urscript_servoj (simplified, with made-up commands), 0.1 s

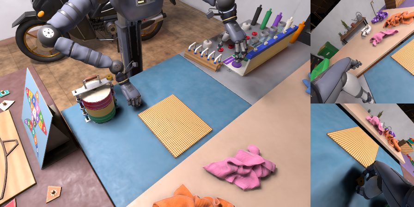R joints 42 68 -86 115 14 -43 72, 436 -279 17, 0 0 -100, 99 15 0, 14, tips 15 27 124, 16 67 125, 7 44 73, -10 40 65, -21 39 59. L joints 68 29 -56 95 41 -91 50, 630 126 293, 0 0 -100, -100 0 0, 96, tips 15 12 123, 21 -106 124, 4 -106 125, -13 -107 122, -28 -104 102. Torso joints 720. Base. Camera 1056 -576 818, -53 37 -76, 56 83 1
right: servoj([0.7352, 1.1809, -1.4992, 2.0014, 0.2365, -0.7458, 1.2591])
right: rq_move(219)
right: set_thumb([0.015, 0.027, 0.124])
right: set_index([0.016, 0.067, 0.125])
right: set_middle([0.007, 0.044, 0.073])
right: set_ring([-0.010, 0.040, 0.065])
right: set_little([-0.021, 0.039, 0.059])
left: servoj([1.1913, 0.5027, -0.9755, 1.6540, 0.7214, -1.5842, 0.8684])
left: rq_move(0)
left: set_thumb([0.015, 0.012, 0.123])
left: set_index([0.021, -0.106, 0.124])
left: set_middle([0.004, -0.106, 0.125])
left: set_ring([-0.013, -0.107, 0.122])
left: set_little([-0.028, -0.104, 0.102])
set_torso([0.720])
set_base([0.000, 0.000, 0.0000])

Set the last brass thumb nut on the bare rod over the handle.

right: rq_move(255)
right: set_thumb([0.016, 0.040, 0.121])
right: set_index([0.017, 0.055, 0.122])
right: set_middle([0.007, 0.044, 0.070])
right: set_ring([-0.010, 0.040, 0.062])
right: set_little([-0.020, 0.039, 0.057])
set_base([0.000, 0.000, 0.0002])
